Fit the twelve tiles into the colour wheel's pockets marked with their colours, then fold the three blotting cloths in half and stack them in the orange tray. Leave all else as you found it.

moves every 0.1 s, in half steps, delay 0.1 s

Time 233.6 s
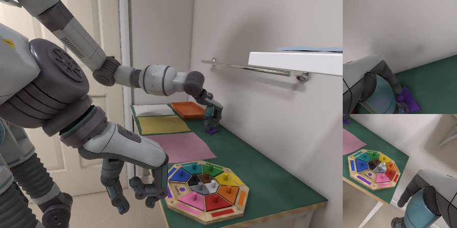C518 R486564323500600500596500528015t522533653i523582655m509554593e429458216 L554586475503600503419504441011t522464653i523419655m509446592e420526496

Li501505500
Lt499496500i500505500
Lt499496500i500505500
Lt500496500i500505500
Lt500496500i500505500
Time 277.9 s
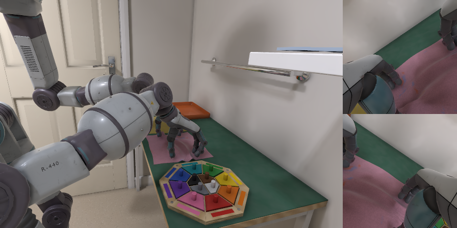C518 R515588411501600501596499528072t521512653i530604654m506604655e430551305 L501588456500600500404500472072t521488653i530396654m506396654e363552469

R500506500 L500506500
R500506500 L500508500
R500506500 L500506500
R500506500 L500506500
R500508500 L500508498
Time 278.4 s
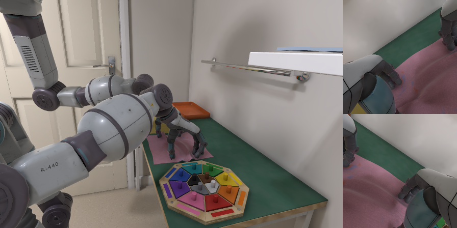C518 R515590411501600501596499528072t521512653i530604654m506604655e430551305 L501590456500600500404500472072t521488653i530396654m506396654e362552469

hold
R498508500 Lm500499501
Rm499500500 L500508500500500502500
Rt501499500
R500506500
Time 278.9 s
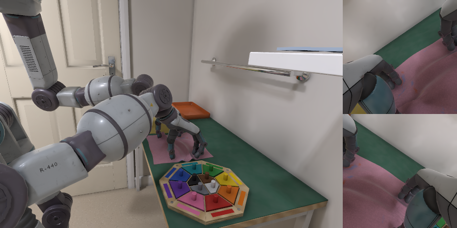C518 R515590411501600501596499528071t521513653i530604654m506605654e430551305 L501590456501600501404501472072t521488653i530396654m505396654e362552469

Lm501499501
hold
Lt501500501
Rt501498500 Lm501499502
hold
Rt502498501
L498508498m500498501
Rt501501500i500498500m500498500 Li500502500m500501500
Rt501505500i500495500m500495500 L500506500t500497499i500506500m500506499
